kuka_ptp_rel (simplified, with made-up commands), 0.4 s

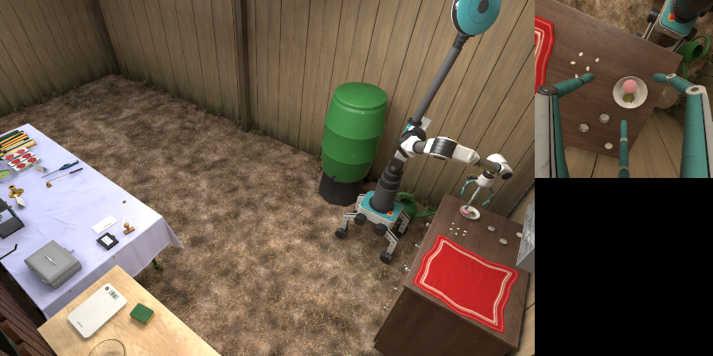R joints -27 138 30 107 -56 68 135, 496 -224 947, -1 -1 -100, 15 99 -1, 124, tips 0 -70 200, 59 34 200, -59 34 200. Torso joints 246. Base. Camera 318 -1940 2292, -44 59 -68, 80 61 0

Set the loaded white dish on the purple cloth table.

PTP_REL {A1 -10.64, A2 -0.12, A3 6.52, A4 -2.28, A5 -6.52, A6 -1.47, A7 7.32}
GRIP(128.8)
SET_thumb({thumb_x 0.0, thumb_y 0.4, thumb_z -1.0})
